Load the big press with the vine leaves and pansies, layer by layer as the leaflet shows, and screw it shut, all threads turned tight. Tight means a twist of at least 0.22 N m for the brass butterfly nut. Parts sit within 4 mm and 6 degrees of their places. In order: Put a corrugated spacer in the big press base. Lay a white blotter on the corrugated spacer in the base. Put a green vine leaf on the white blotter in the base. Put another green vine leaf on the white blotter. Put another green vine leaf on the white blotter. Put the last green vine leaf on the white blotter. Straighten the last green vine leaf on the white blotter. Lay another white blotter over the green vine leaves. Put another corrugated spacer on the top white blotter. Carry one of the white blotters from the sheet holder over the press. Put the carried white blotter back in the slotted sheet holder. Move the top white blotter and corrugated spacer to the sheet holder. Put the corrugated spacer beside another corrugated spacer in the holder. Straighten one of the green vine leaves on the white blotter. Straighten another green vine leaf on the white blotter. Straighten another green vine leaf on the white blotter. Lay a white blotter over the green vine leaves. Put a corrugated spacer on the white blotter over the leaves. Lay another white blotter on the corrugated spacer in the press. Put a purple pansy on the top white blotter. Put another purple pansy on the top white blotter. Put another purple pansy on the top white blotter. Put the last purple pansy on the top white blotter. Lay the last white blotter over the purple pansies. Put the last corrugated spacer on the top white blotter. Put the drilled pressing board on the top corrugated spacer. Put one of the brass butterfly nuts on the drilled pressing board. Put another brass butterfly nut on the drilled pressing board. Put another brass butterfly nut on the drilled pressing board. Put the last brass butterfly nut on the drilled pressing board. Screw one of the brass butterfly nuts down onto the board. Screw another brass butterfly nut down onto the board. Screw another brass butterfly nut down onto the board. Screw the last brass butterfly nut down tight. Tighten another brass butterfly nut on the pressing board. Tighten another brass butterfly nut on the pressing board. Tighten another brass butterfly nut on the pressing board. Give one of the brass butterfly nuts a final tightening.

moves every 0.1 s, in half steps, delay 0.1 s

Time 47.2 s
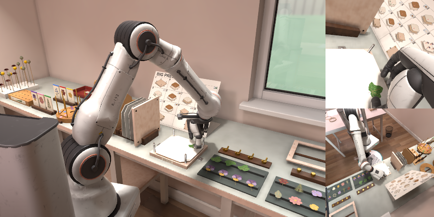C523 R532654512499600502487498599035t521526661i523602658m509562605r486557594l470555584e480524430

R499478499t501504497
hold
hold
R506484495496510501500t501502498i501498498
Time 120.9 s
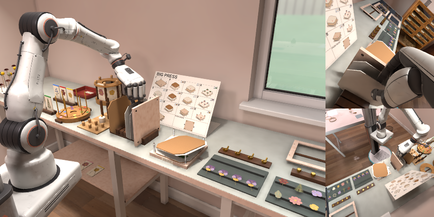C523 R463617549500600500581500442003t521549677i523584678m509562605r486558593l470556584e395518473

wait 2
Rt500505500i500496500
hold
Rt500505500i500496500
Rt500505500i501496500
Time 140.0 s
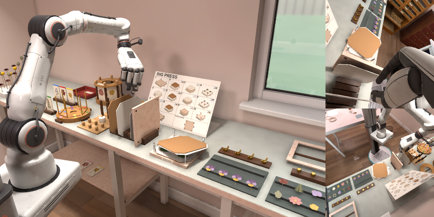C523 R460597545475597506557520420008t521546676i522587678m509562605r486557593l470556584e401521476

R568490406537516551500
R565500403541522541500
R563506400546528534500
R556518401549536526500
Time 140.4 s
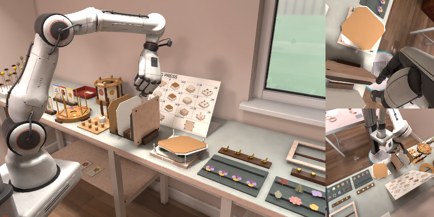C523 R474595527446576536532559426007t521546676i522587678m509562605r486557593l470556584e411519463

R550530398552542517500
R540546399549548509500
R530558403547556503500
R521566412541562494500
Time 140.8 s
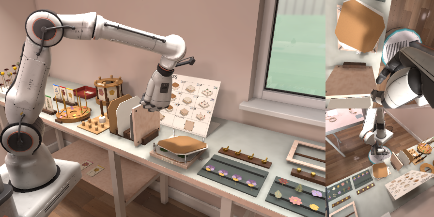C523 R485601507456546577502586450007t521546676i522587678m509562605r486557593l470556584e412516447

R517572416534568490500
R511574424527572488500
R508572432520572486500
R503570445512568489500
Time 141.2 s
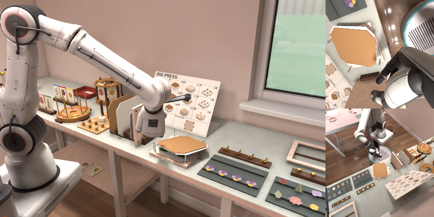C523 R492615491502522597490597478007t521546676i522587678m509562605r486557593l470556584e402512438

R500572456506564492500
R498578472500554494500
R498582483497542497500
R497580491497526500500
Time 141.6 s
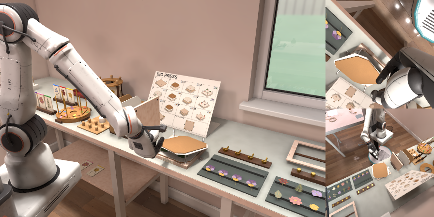C523 R496630481544514589490599489007t521546676i522587678m509562605r486557593l470556584e396511436

R496578498
R497566503
R497556506
R497534506
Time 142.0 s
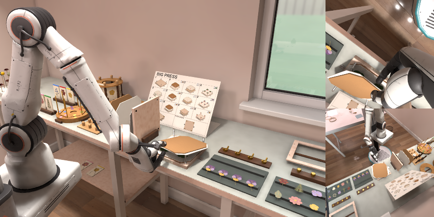C523 R496646480551514585490599490008t521546676i522587678m509562605r486557593l470556584e408514435

R497512503
hold
hold
R499500501
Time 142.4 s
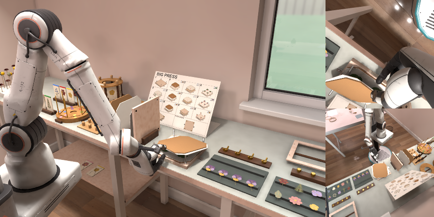C523 R496649481551515585489599489007t521546676i522587678m509562605r486557593l470556584e412515435

hold
R499500501
R498500504
hold
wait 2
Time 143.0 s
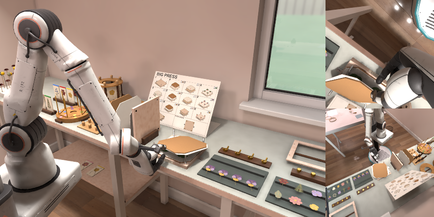C523 R496649481551515585489599489007t521546676i522587678m509562605r486557593l470556584e412515436

R505502511
R513504523
R516506526
R515504525
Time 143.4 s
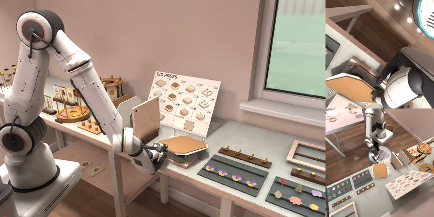C523 R498649484551515585489599489007t521546676i522587678m509562605r486557593l470556584e413516437

R511504520
R509502516
R508502514
R507502513
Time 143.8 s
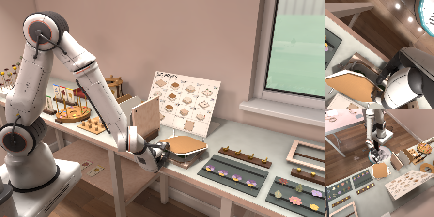C523 R501650489550515585489599489007t521546676i522587678m509562605r486557593l470556584e416517438

hold
R501500504i499503501
hold
Ri499504501
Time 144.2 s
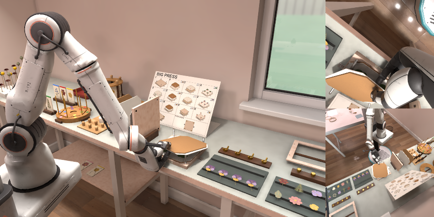C523 R501651490551516585489599489006t521546676i523584677m509562605r486557593l470556584e417518439

Ri499505501
Rt500504500i500498501
Rt500505500i500497501
Rt500505500i500496500
Rt500504500i501493500
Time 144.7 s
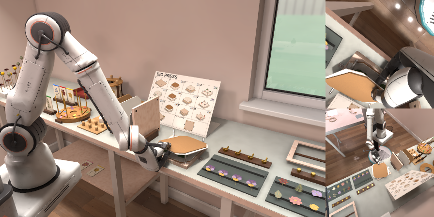C523 R501651490551516585489599489001t521550677i522583679m509562605r486557593l470556584e417518439

Rt500504500i501494500
Rt500504500i501494500
Rt500502500
Rt500504499i501494498
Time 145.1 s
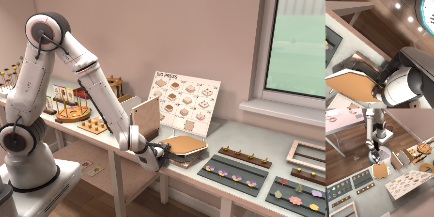C523 R501651490551515585489599489000t521553677i523577679m509562605r486557593l470556584e417518439

Rt501510496i502488495m500500496r500500497l501501497
Rt502517494i503483493m500499495r500500496l501501496
Rt502519493i503482493r500500496
Ri503482493m500500495r500500496l501501496
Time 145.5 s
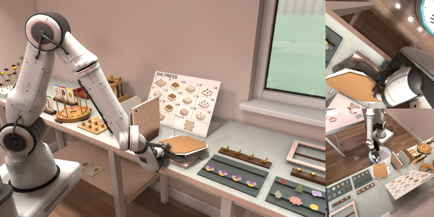C523 R501651490551515585489599489000t522554676i524575678m509562601r486557590l470556581e417518439

Rm500500496r500500496
Rm500500496r500501496l500501497
Rm500500496r500501496l500500497
R499498499
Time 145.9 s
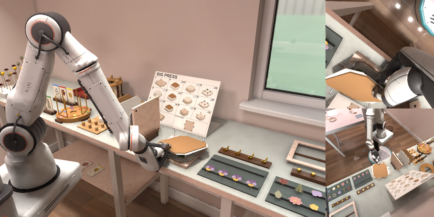C523 R501651490551515585489599489000t521554676i524575678m509562596r486558586l470558577e417518439

Rm500500496r499501496l500501497
Rm500501496r499501496l500501497
hold
Rm500501497r500502498l500501498
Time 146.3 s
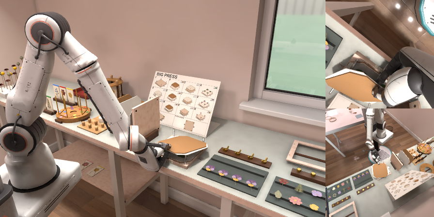C523 R501651490550515585489599489000t521554676i524575678m509562592r486559582l469558574e417518439

hold
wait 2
R499496501
R499490501
R499484499
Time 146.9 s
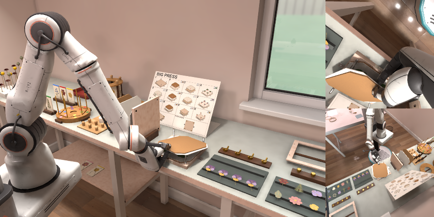C523 R501650490550515585489599489000t521554676i524575678m509563589r486560580l469559572e417517439

R499482499
R497478500503500500500
R499466501506500497500
R499456501509498495500
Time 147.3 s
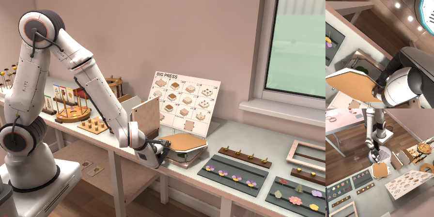C523 R501646490551514585489599490000t521554676i524575678m509563589r486560580l469559572e413516439

R496450501511494495500
R490446504513488496500
R486440508516480499500
R481438509517474503500
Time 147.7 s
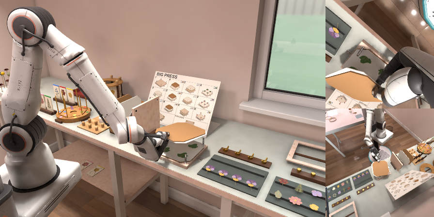C523 R500636490548508588491600496000t521554676i524575678m509563589r486560580l469559572e407514437

R483446508517474503500
R486460508513478502500
R491478505508486500500
hold
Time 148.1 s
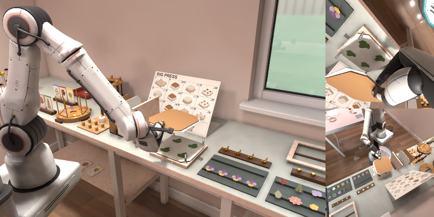C523 R496624492532500595488599504000t521554676i524575678m509563589r486560580l469559572e405513436

hold
hold
R504472502490494495500
R508444503479486489500
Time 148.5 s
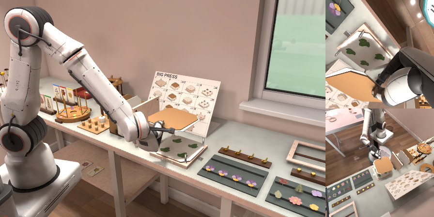C523 R495623492529499596488599505000t521554676i524575678m509563589r486560580l469559572e406514436

R513418505469480485500
R515402505462478483500
R517392506458476482500
R518388508458474482500
